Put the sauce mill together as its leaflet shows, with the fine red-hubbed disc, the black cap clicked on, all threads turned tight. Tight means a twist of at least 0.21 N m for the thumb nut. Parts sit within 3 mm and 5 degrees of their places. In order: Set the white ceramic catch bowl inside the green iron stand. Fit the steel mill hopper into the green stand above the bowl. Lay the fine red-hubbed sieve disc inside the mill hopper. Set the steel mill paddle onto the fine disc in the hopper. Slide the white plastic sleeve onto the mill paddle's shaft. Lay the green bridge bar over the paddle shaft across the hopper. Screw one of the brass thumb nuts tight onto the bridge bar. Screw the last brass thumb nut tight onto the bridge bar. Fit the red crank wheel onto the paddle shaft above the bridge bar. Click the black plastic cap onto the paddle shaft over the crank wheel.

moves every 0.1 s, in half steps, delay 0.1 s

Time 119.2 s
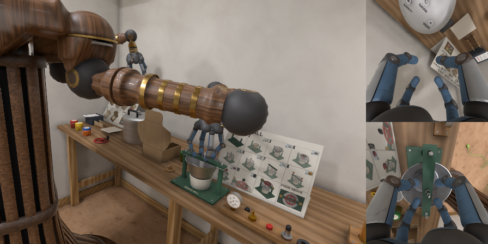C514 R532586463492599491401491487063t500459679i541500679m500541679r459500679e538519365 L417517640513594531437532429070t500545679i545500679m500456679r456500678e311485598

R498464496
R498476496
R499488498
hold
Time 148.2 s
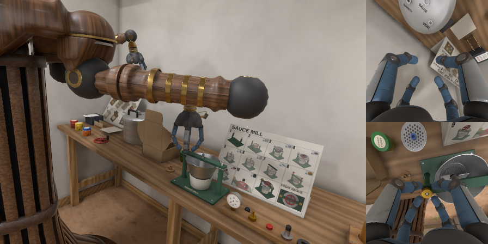C514 R512587479500600500497500400040t500470679i529500679m500530679r470500679e542512379 L417517640513594531437532429070t500545679i545500679m500456679r456500678e311485598

R501500497500474500500t500505498i492500496m500492497r507500497
Rt500503500i496500500m500497500r502500500
Rt500503501i497500501
R499498498t500502501i503500502m500503501r496500502
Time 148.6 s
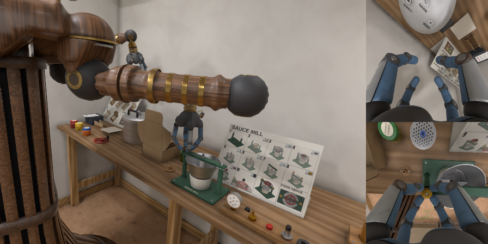C514 R512587479500600500514500401028t500477678i522500678m500524678r475500678e542511379 L417517640513594531437532429070t500545679i545500679m500456679r456500678e311485598

R499498498500506500500t500501499i498500498m500497498r502500499
R499500498500524500500t500505497i491500495m500490495r509500496
R499500498502548499500t500510495i483500492m500482492r517500492
R498498496502570499500t500511495i483500492m500482491r516500492e499504503
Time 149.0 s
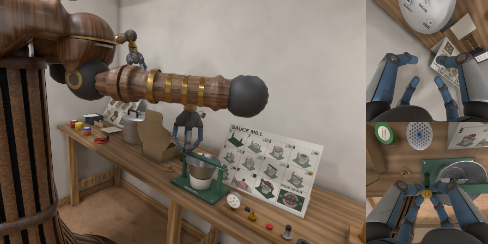C514 R512587479500600500500500400025t500479677i521500677m501523678r476500677e542511379 L417517640513594531437532429070t500545679i545500679m500456679r456500678e311485598

R499498498500586500500i484501492m498483491
R499498498500592500500i484502492r514499493
R499498498500592500500r514498493e501506502
R497498499500590500500i484503491
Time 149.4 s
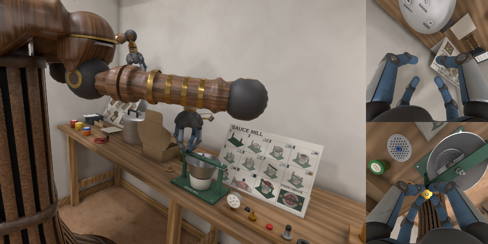C514 R512587478500600500439500421023t500480677i520499678m502522678r477501677e542513378 L417517640513594531437532429070t500545679i545500679m500456679r456500678e311485598

R498498501500592500500
R498498501503592501500e499510503
R498498501503592501500
R500498500500592500500
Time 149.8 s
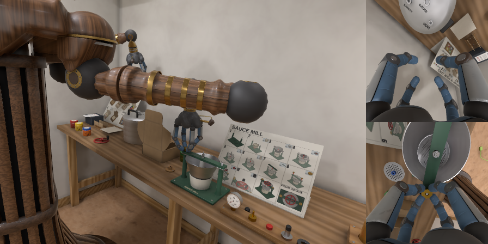C514 R512587478500600500402500479023t500480677i520499678m502522678r478501677e542514378 L417517640513594531437532429070t500545679i545500679m500456679r456500678e311485598

R500498500500592500500i484503491m496483491r513497493e501506506
R501498502500592500500
R501498502500592500500
R501498502502590499500e500508504
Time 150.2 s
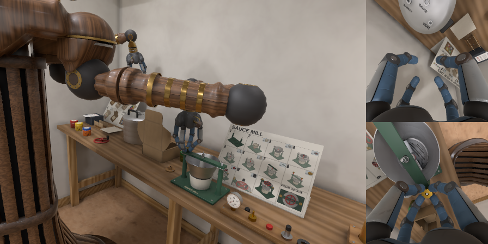C514 R512587478500600500417500556023t500480678i520499678m501522678r478500677e542517379 L417517640513594531437532429070t500545679i545500679m500456679r456500678e311485598

R501498502502590499500
R503500501502592499500
R503498501500592500500e500514504
R503498501500592500500i484504491m496484492
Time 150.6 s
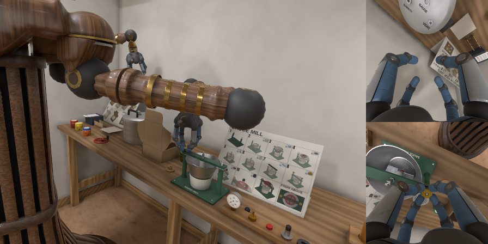C514 R512587478500600500464500593023t500479678i520499678m501522678r478500677e541519378 L417517640513594531437532429070t500545679i545500679m500456679r456500678e311485598

R503500501502592499500e499512503
R504498500502592499500
R504498498502592499500e498512501
R504500498502592499500
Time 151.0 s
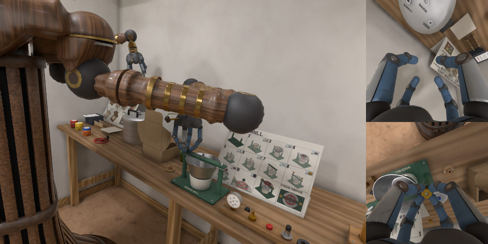C514 R512587479500600500533500594023t500479678i520499678m501521678r478499677e541522379 L417517640513594531437532429070t500545679i545500679m500456679r456500678e311485598

R504500498500592500500e499514503
R504498498500592500500
R504498498500592500500e499512503
R503500497502592499500
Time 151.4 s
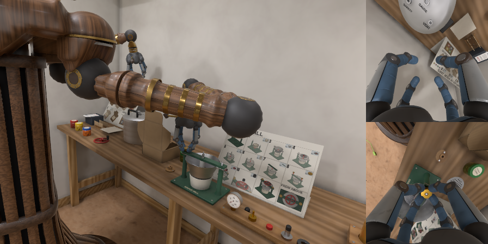C514 R512587479500600500587500550023t500479678i520499677m500521678r477499677e541525379 L417517640513594531437532429070t500545679i545500679m500456679r456500678e311485598

R503500497502592499500e497512499
R503498497500592500500
R501500497500592500500
R500500496500592500500e497518503
